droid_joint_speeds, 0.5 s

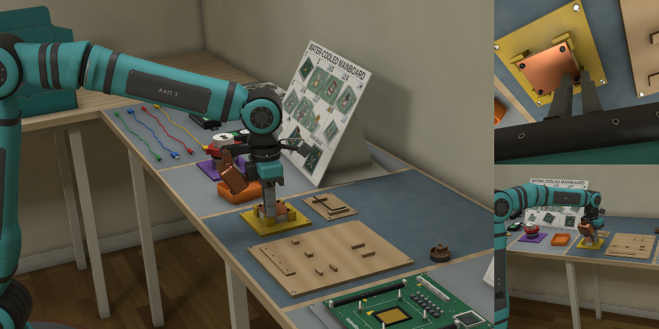R joints -35 7 102 0 71 165, 598 373 35, 0 0 -100, 76 -65 0, 13. Camera 1596 -920 763, -59 73 -35, 79 60 -8

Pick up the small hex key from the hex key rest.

[-0.06, 0.00, -0.05, -0.06, -0.24, -0.96, 0.88]
